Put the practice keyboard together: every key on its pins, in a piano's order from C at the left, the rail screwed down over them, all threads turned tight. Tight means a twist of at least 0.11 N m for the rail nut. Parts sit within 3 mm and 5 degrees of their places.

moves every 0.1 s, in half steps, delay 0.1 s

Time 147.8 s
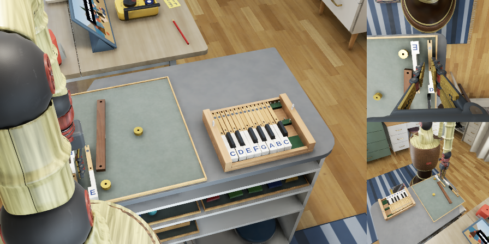C548 R431742420500600500404500470017e438573395

hold
hold
R495506496
R488514496
R490518497
R496520498
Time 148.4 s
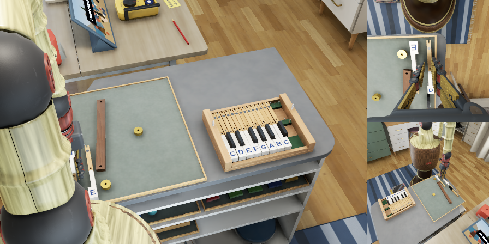C548 R429744419500600500404500470017e436575396

R500520500
R502520499
R502514499
R502508499500500500483
hold
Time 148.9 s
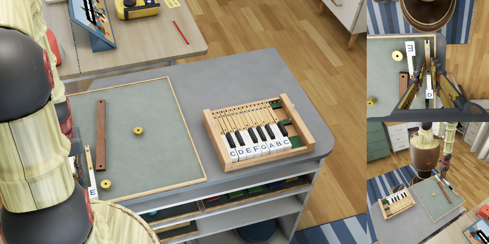C548 R429748420500600500404500471017e435578398

hold
hold
hold
hold
hold
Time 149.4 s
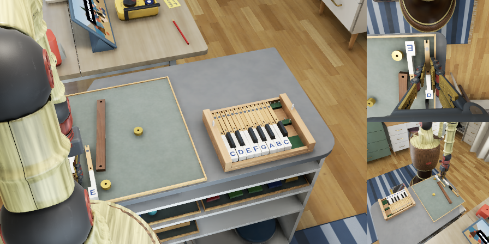C548 R429748420500600500404500470012e435578398

hold
R500498497
R500482497
R502458499
R504426499501502502500
